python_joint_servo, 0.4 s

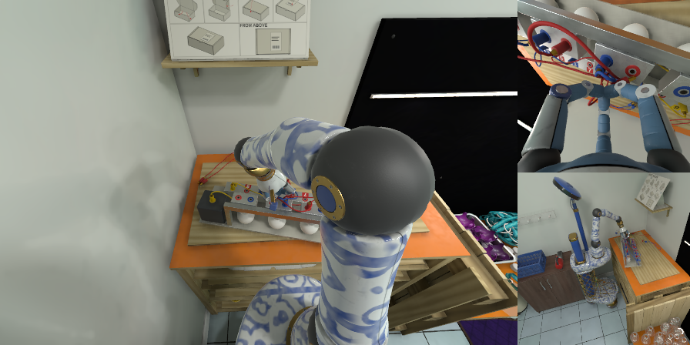R joints -30 10 -7 120 -34 53 -14, 451 47 1057, 23 -41 -88, 54 81 -23, 0, tips 0 -7 135, 5 4 134, -7 5 135. Torso joints 571. Base. Head -3 46. Camera 21 147 1597, 70 -4 -72, -5 -100 0
arm.servo_j([-0.530, 0.169, -0.122, 2.091, -0.594, 0.921, -0.244])
arm.gripper.move(0.000)
arm.move_thumb(0.000, -0.007, 0.135)
arm.move_index(0.005, 0.004, 0.134)
arm.move_middle(-0.007, 0.005, 0.135)
torso.move(0.571)
base.move(0.000, 0.000, 0.000)
head.move(-0.052, 0.800)

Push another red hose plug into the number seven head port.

arm.servo_j([-0.534, 0.160, -0.109, 2.084, -0.558, 0.932, -0.256])
arm.move_thumb(0.000, 0.001, 0.130)
arm.move_index(-0.001, -0.001, 0.129)
arm.move_middle(0.001, 0.000, 0.129)
head.move(-0.052, 0.801)
